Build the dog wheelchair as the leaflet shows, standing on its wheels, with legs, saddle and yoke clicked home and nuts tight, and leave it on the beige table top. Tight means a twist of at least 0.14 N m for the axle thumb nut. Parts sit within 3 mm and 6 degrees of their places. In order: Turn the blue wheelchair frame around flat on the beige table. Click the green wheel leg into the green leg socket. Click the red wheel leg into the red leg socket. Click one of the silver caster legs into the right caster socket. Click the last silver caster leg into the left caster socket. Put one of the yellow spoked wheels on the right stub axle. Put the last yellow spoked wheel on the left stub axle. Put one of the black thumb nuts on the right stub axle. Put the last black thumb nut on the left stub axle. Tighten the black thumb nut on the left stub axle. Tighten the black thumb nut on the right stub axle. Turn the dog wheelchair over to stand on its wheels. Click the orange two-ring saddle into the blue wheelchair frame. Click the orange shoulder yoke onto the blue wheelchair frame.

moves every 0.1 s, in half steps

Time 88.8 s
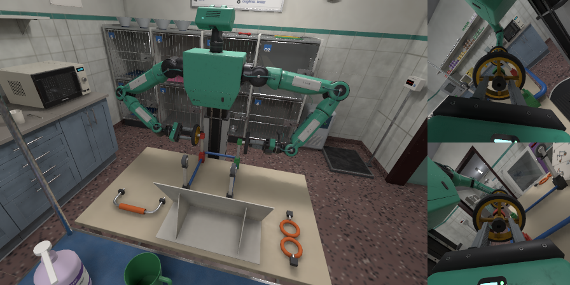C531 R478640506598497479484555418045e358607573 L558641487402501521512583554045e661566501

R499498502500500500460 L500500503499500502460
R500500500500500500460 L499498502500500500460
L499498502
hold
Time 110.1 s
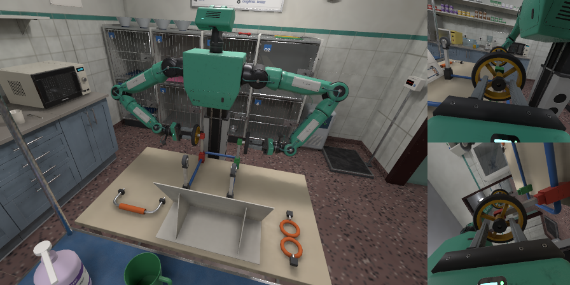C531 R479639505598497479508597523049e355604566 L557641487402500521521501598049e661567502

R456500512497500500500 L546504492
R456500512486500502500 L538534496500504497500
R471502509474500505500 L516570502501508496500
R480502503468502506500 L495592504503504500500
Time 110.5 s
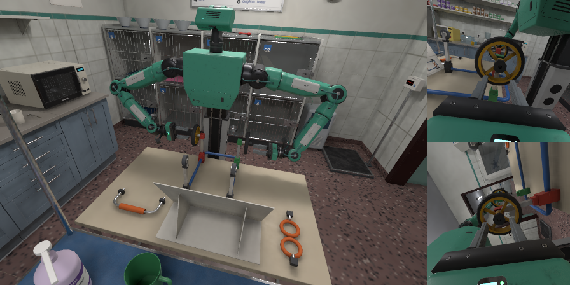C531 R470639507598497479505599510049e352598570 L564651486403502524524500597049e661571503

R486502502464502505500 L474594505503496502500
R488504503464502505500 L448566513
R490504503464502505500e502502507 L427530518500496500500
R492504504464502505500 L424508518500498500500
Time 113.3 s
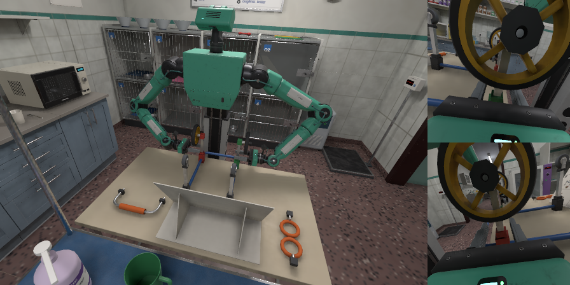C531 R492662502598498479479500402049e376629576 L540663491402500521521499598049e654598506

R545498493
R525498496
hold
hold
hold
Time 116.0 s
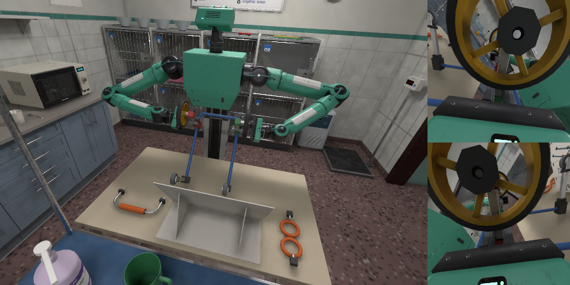C531 R487604479598499479487576436015e353599539 L530605468402500521514424564016e659569497

R491448468533504489500 L486452475533500492500
R493454470533504489500 L486458475533500492500
R493460470530504490500 L489464474532500491500
R494464471530502490500 L491468476532500491500
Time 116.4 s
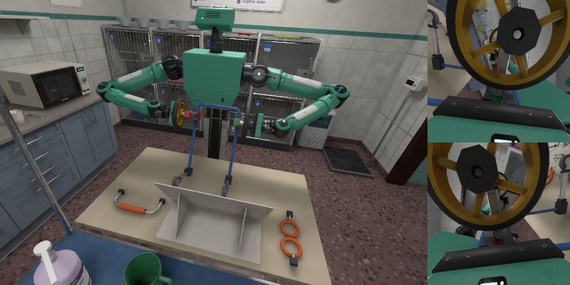C531 R485595472597499478492591460015e351590533 L528596461402500522509409540016e659570495

R494468471533502489500 L491472476533500492500
R496472472533504489500 L491476476533500492500
R496476472533504489500 L491480476533500492500
R496480472533502489500 L491484478534498491500
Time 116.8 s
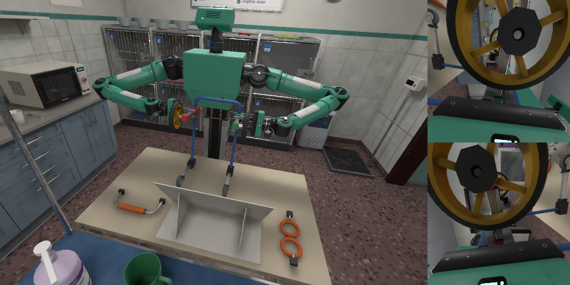C531 R484590467597500477497599486015e350584528 L527591456403500522503401513016e657572492

R496484472533502489500 L491488478534498491500
R497486473533504489500 L492490477534500491500
R497490473534504491500 L492494477534500491500e489510477
R496494472536502489500 L492498477534498491500e488510479
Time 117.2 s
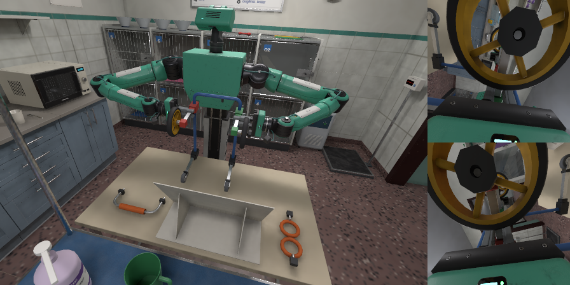C531 R483588461597500477503599514015e350580524 L526589450403500523497401486016e656573489

R497498470534502488500 L492502474534498491500e488512479
R497500473534504488500 L493506475536500489500
R497506473536504489500 L493510475536500489500
R497510473536502489500 L493516475536498489500
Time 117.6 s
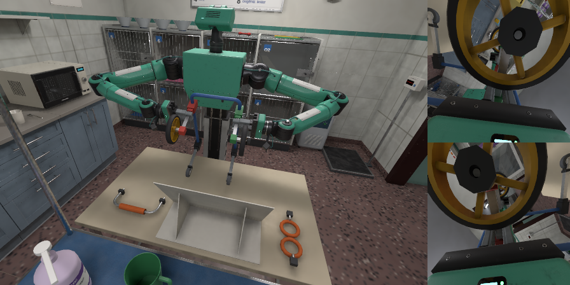C531 R482589455597501476509591541015e351577521 L525590445403500523491409460016e654576485

R497514470536502489500e509502477 L493520475536498489500
R497518470536502489500e511502476 L493524475537498490500
R497524470536504489500e511508478 L492530474537498490500
R496530472537504487500e510508480 L492536474537500487500
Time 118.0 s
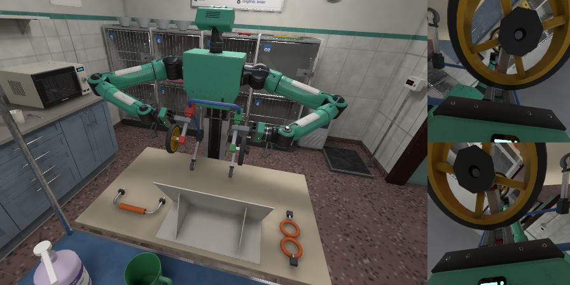C531 R481594449597502477514576564015e352576516 L524595439403499523486424436016e651579481

R496538472537504487500e513514480 L492542474537500487500
R495542469537504487500 L492548474538498489500
R495550469538502489500 L491558471538498489500
R494560468538504489500 L490566470538500489500
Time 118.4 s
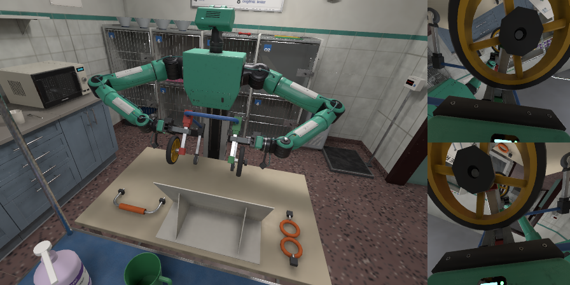C531 R480604443597502477518554582015e355578512 L523605433403499523481446418016e647584477

R494570468537504487500 L490574470538500489500
R491576468537502487500 L489580472538500489500
R491582468538502489500 L489588472538500489500
R491588468538504489500 L489594472540500487500
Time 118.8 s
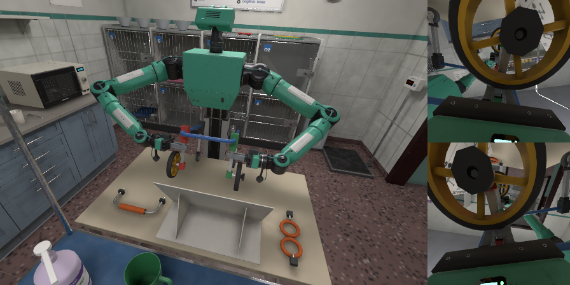C531 R478621436597502477521529593015e359584506 L521622426403499523478471407016e641592471

R491594471538504489500 L489598474540500487500
R492592474537504490500 L489598477537500487500e454536468
R493580480528502493500 L490586483530500490500
R495564486518502496500 L494568488520500493500
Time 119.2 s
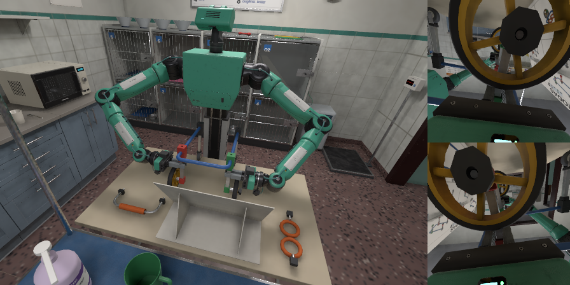C531 R477641431597502478522504597015e366592501 L519642420403499523477496403016e632600466

R498546493511504498500 L495550496
R498530499e514512488 L497534500
R500514500e510506490 L498518503
R500504500499502502500
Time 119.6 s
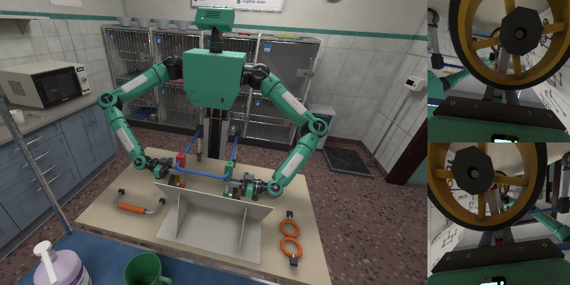C531 R476648429597502477523498597015e369595499 L519649419403499523477501403016e628603465

hold
hold
R499498502 L498502503
R500498503500500500530 L499500502500500500531
hold
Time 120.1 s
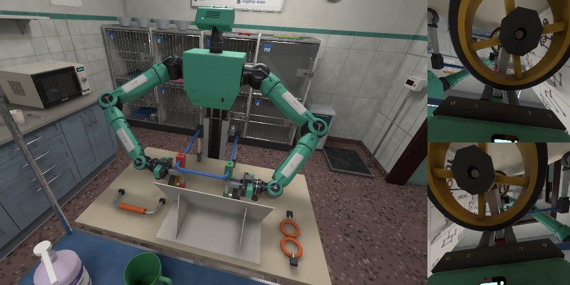C531 R476648429597501477523498597021e369595499 L519649419403499523477501403022e628603465

hold
hold
R495500504 L503498502
R477498508 L522498497
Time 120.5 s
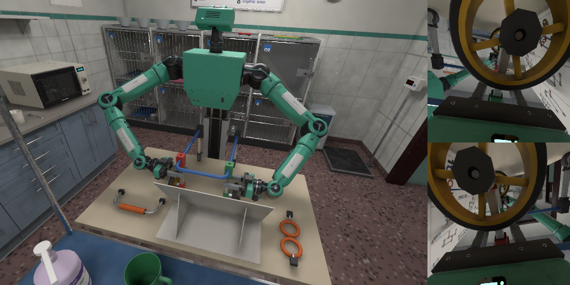C531 R476648430597501477523498597045e369595499 L519649418403499523477501403047e628603465

R456498512 L546498492
R445496517 L556498489
R445496517 L558498489
R445496517500500500500 L557498487
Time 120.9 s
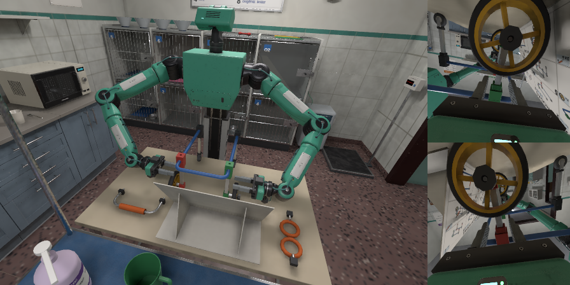C531 R464648432597502477523498597045e364592505 L531649416403499523477501403047e632601467

R445498514 L557498487
R444498511501500506500 L560500487499500492500
R446500509503498512500 L564502485496500482500
R448502499508496523500e486448492 L564504481492500474500
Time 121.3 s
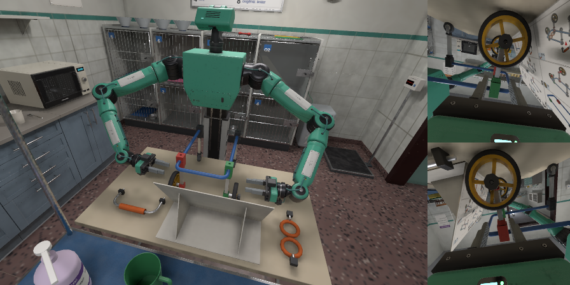C531 R452648434597509478522498597045e359587509 L545650412403508523477501403047e636597469

R454506488511494528500e495436474 L559506481491500466504
R459506477512492531500e505436459 L550508480490500463500
R465508474513490532504e512440457 L546508479490500463500
R467508471512490534500 L541510478490500463500
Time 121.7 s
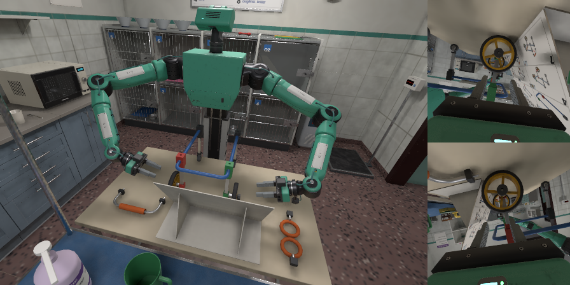C531 R444650429593533486517493598049e359574503 L556652407409535521477501403051e641588469

R470506470512490534500 L538510479490500463500
R468506469512490534500e527452453 L540514480490500463500
R468504469511490533500e528460459 L541514478490500463504
R469504472511490533500e530466460 L539514477490500463500
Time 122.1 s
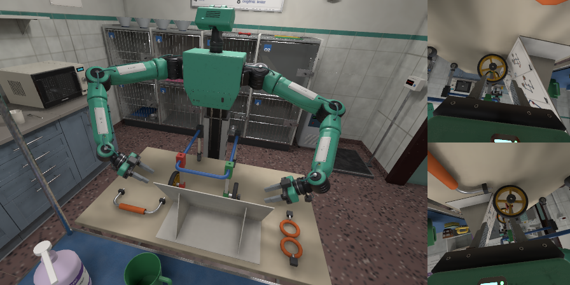C531 R437652422583556496512489599049e364563494 L564656402422560518477500403055e642581468

R469504472511490533500e533470459 L538516476490500463503
R467504471509490534504e533474462 L539516474490502463500
R465500469507492535500e533478462 L540514470490502463500
R465500469505492536500e532482467 L539514467490500463500
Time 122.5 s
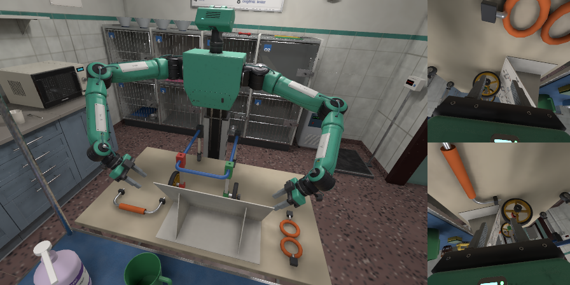C531 R429653415566575505509486599053e370557486 L573660395442580514476500403058e641577466

R465502469504494535500e535482466 L539510464490500463500
R464504471501496536500e534484468 L540510460490502463500
R464506471501498536500e533492469 L540508453490502463500
R466510472498500536500e529496474 L540510450490500463500
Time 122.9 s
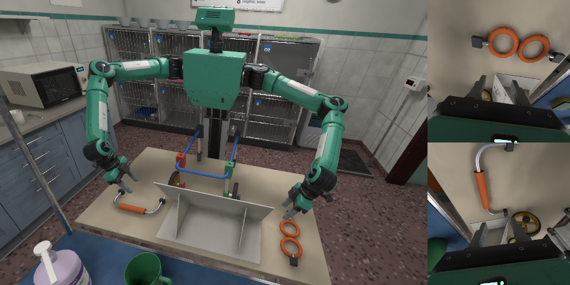C531 R422655408543590508510487599053e376553480 L582662386465593508475500403058e638574460

R469514475495504536500e529494474 L538512449490500463500
R476524479494508535500e528500476 L536520452491500461500
R482532484492510534500e528506476 L531528455490500463500
R486548492495510534500e531520475 L521540468493502470500
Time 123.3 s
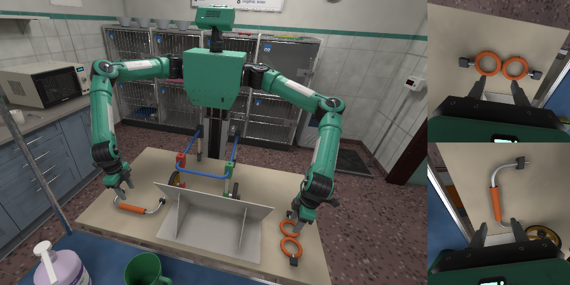C531 R417661403519598501518495598053e381552476 L589668375492600502475500403058e630573453

R492556497496510532500e532528477 L512542481492502477500
R494556501499508529500e532538477 L505526494495500486500e480512487
R496548502499504522500e529540481 L502506501e485500486
R496528505500502513500e520530487
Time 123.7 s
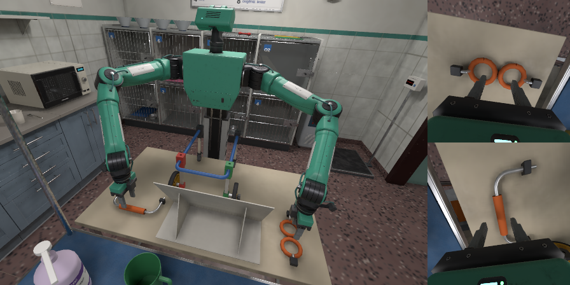C531 R416673402501600500522500597053e387558472 L591673373500600500474500403058e626574449

L498496503
hold
hold
R506518505e503530500 L492518507501500498500
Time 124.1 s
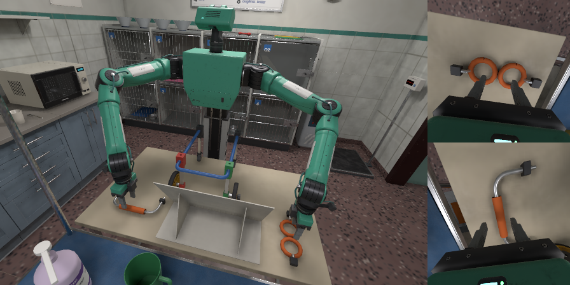C531 R416673403499600500523500597053e388559471 L591673373500600500474500403058e626574449

R512538507502498501500e508550499 L488538509
R508550509e507564500 L490546507
R502544504e505560504 L495540504
R498536506e506548502 L499534504
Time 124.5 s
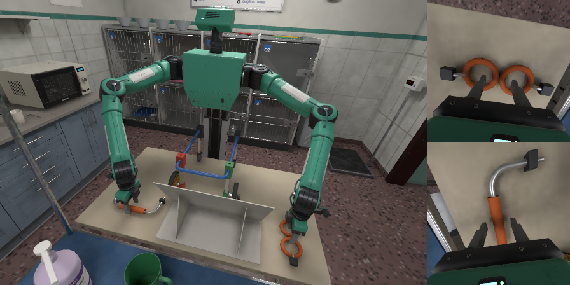C531 R418683403499600501522499598053e388570472 L589683374500600501474501403058e622579448

R498524503e511530498 L499524502
R499518502e514522495 L499516502
R500512503e511516496 L499510502
R500504503e508510496
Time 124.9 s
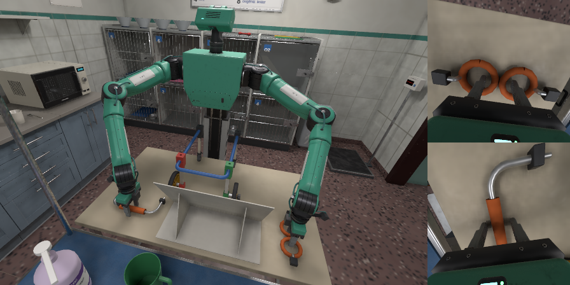C531 R418687403499600501522499598053e389574472 L589687374500600501474501403058e620581447

R500500503
hold
R498498503500500500460 L498498503500500500460
R499498502500500500460 L498498503500500500460
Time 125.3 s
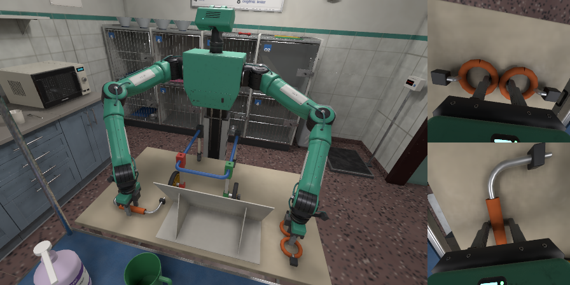C531 R418687403499600501522499598034e390574472 L589687374500600501474501403038e620581447

R499498502500500500460 L498498503500500500460
R500498503500500500474 L499498502500500500490
L500498503500500500490
L500498503500500500490
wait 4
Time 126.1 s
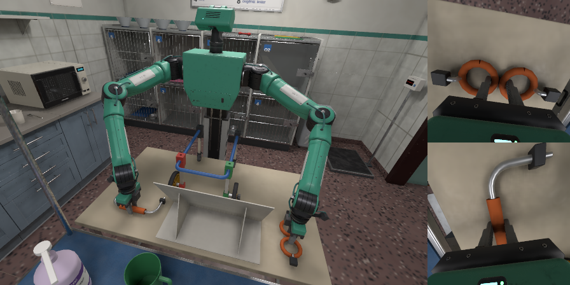C531 R418687403499600501522499598025e390574472 L589687374500600501474501403036e620581447

R500474503 L499474502
R498450503 L498448503500502500500
R486438505 L500428507499506502500
R474442511 L499422514500512500500
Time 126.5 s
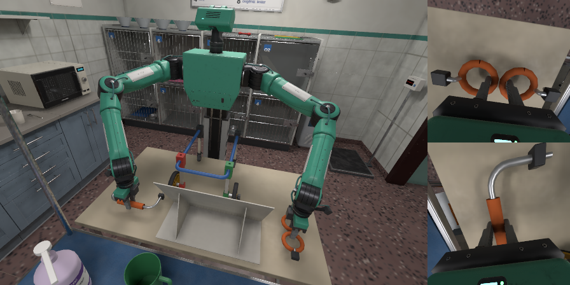C531 R417679403499600501522500598025e386568473 L589679375500600501472500404036e624577449

R466448512 L497412528500518500500
R464460511501500498500 L493406542499524502500
R477476508 L489406554498526503500
L485410561496526502500
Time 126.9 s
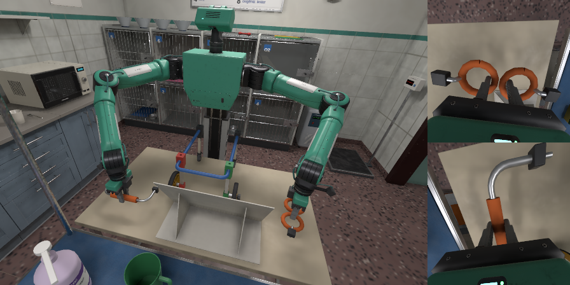C531 R410671405499600501522499598025e381563477 L588657384498600499455498411036e635567456

L478414563497526500500
L472416564499526502500e532468534
L461420563499528502500e522470524
L452424561497530500500
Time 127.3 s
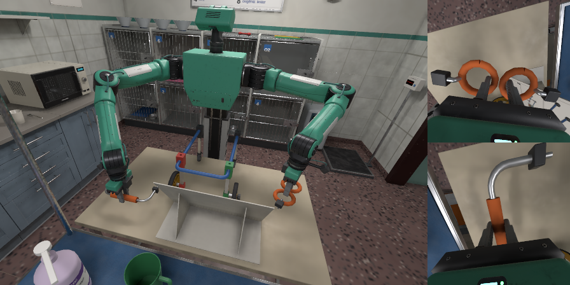C531 R411671405499600501522499598025e381563477 L581640397497600496438496422036e643560465

L440430557497532500500
L428434554499532502500
L420442548500532500500
L413446543498534499500
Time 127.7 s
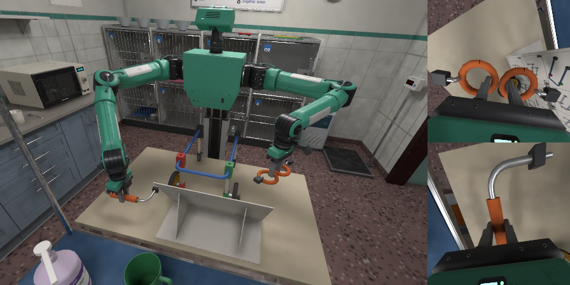C531 R410671405499600501522499598025e381563477 L566627408496600496421494439036e643557465

L409450539498534499500e459482455
Re506500495 L407454535498532499500e455478449
L405458531501532498500
L401462529501534498500
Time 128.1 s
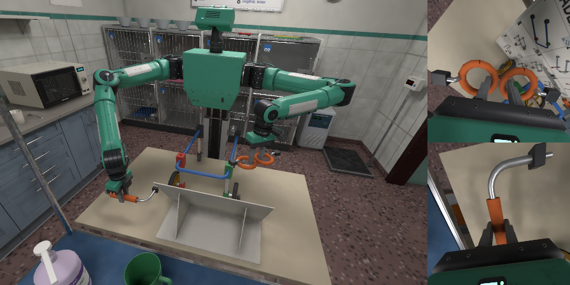C531 R410670405499600501522499598025e381562476 L548618414496600496410495458036e635553455

L401464526502534497500
L399464525502532497500
L399466525501532498500e417478444
L401470523501532498500e408476446
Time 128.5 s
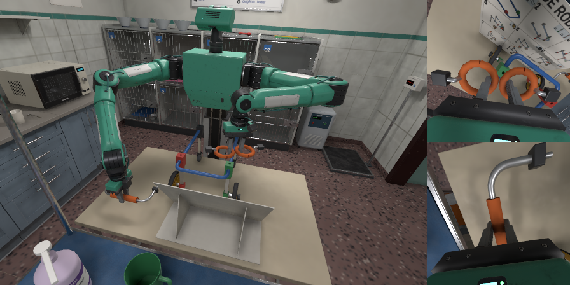C531 R410671405499600501522499598025e381562476 L524611419498600498401498484036e618549443

L399472522502532497500
L400478520502532497500
L404492518501534498500
L414506516501534498500
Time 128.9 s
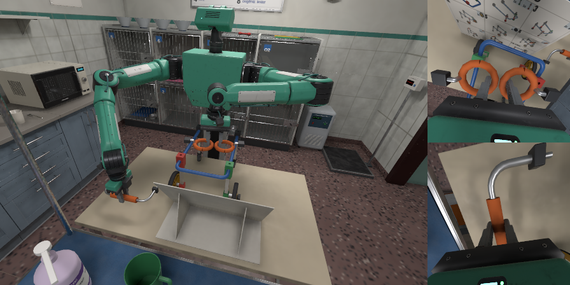C531 R410671405499600501522499598025e381562476 L503608423500600500400500509036e598546433

L439524512503530500500
L467534508502522501500
L490526503499512502500
L500508503
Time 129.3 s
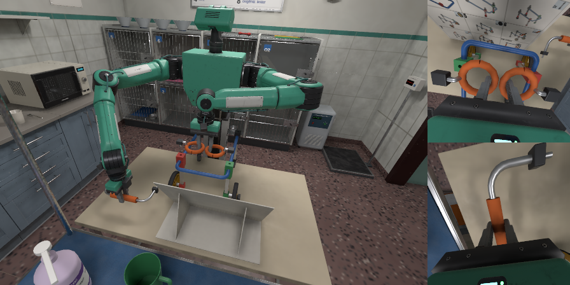C531 R410671405499600501522499598025e381562477 L496614424500600501403500523036e589550430

hold
hold
hold
hold
hold
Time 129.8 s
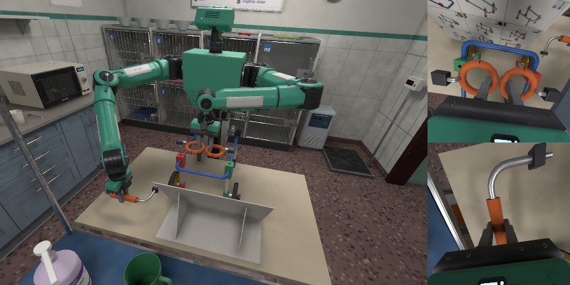C531 R410671405499600501522499598025e381562477 L496614424500600501403500523036e589550430

R503496502
hold
L502498501
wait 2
L503520502
